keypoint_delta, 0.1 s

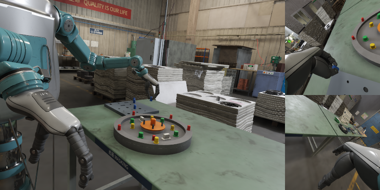R -131 205 289, 0 100 0, 94 0 -34, 96, tips 15 -12 123, 21 106 124, 4 106 125. L 70 234 1034, 0 100 0, -100 0 3, 5, tips 15 -38 124, 24 -59 125, 6 -58 125. Base. Camera 342, 2 21 98, 100 -9 0

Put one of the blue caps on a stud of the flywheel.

R500500500 L507489446505500504495500498t501488496i498507497m500506498 B500500500
